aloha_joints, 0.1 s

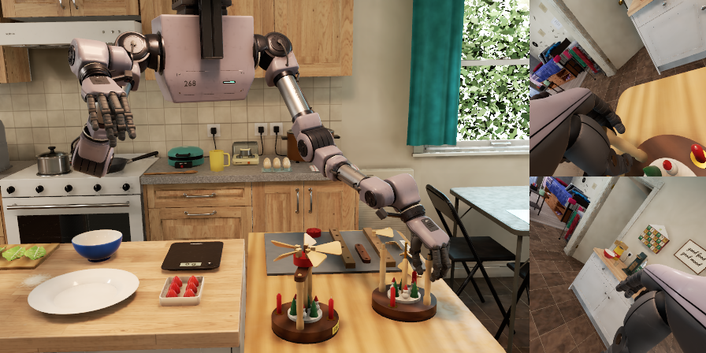R joints 26 24 125 29 -96 8, 549 -320 1351, 25 4 -97, 95 16 26, 96, tips 15 -12 123, 26 105 124, 5 106 125, -16 106 122, -40 102 103. L joints 30 9 48 0 -41 12, 632 389 972, 1 2 -100, -97 -24 -2, 28, tips 14 -25 124, 22 -68 126, 5 -69 125, -11 -41 66, -27 -38 59. Torso joints 787. Base. Camera 1594 -406 1485, -91 35 -21, 36 93 -2
[0.523, 0.158, 0.832, -0.007, -0.712, 0.209, 0.29, 0.014, -0.025, 0.124, 0.022, -0.068, 0.126, 0.005, -0.069, 0.125, -0.011, -0.041, 0.066, -0.027, -0.038, 0.059, 0.460, 0.417, 2.183, 0.510, -1.667, 0.145, 1.00, 0.015, -0.012, 0.123, 0.026, 0.105, 0.124, 0.005, 0.106, 0.125, -0.016, 0.106, 0.122, -0.040, 0.102, 0.103, 0.787, 0.000, 0.000, 0.000]

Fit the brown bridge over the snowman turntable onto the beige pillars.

[0.498, 0.164, 0.942, 0.002, -0.798, 0.208, 0.30, 0.015, -0.025, 0.124, 0.023, -0.069, 0.125, 0.005, -0.069, 0.125, -0.011, -0.040, 0.066, -0.027, -0.038, 0.059, 0.459, 0.417, 2.183, 0.510, -1.667, 0.145, 1.00, 0.015, -0.012, 0.123, 0.026, 0.105, 0.124, 0.005, 0.106, 0.125, -0.016, 0.106, 0.122, -0.040, 0.102, 0.103, 0.787, 0.000, 0.000, 0.000]
